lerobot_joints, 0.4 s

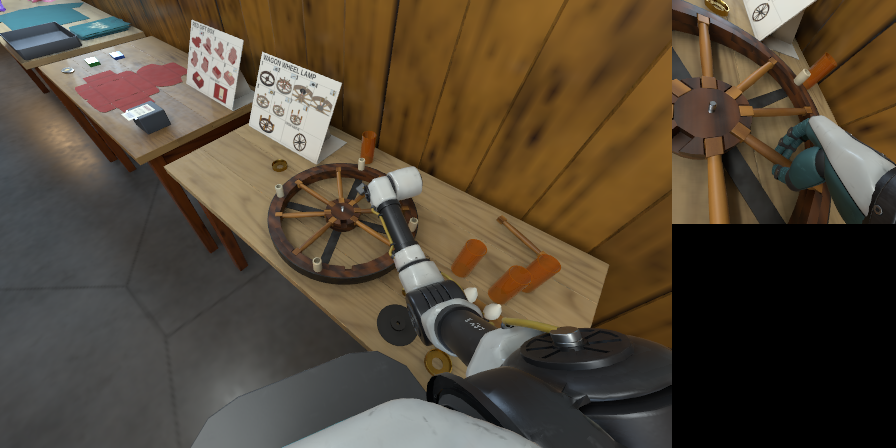R joints 26 14 73 6 -65 11, 569 -365 841, -5 0 -100, 97 -25 -5, 13, tips 15 32 125, 23 60 125, 7 60 126, -10 43 56, -22 42 50. Torso joints 407. Base. Camera 68 -30 1503, 58 -21 -78, -34 -94 0
{"j1.pos": 25.6, "j2.pos": 14.0, "j3.pos": 72.8, "j4.pos": 5.8, "j5.pos": -64.6, "j6.pos": 11.2, "grip.pos": 14, "thumb_x.pos": 15.1, "thumb_y.pos": 31.9, "thumb_z.pos": 124.6, "index_x.pos": 23.4, "index_y.pos": 60.1, "index_z.pos": 125.1, "middle_x.pos": 6.8, "middle_y.pos": 59.7, "middle_z.pos": 125.5, "ring_x.pos": -10.0, "ring_y.pos": 43.3, "ring_z.pos": 55.6, "little_x.pos": -22.0, "little_y.pos": 41.9, "little_z.pos": 50.5, "t1.pos": 406.7, "forward.pos": 0.0, "left.pos": 0.0, "turn_left.pos": 0.0}

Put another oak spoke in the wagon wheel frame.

{"j1.pos": 25.6, "j2.pos": 14.0, "j3.pos": 72.3, "j4.pos": 5.8, "j5.pos": -64.1, "j6.pos": 11.2, "grip.pos": 0, "thumb_x.pos": 15.0, "thumb_y.pos": 32.8, "thumb_z.pos": 124.7, "index_x.pos": 23.5, "index_y.pos": 60.1, "index_z.pos": 125.1, "middle_x.pos": 6.8, "middle_y.pos": 59.7, "middle_z.pos": 125.5, "ring_x.pos": -10.4, "ring_y.pos": 42.7, "ring_z.pos": 55.8, "little_x.pos": -21.3, "little_y.pos": 41.1, "little_z.pos": 50.9, "t1.pos": 406.7, "forward.pos": 0.2, "left.pos": 0.1, "turn_left.pos": 0.0}
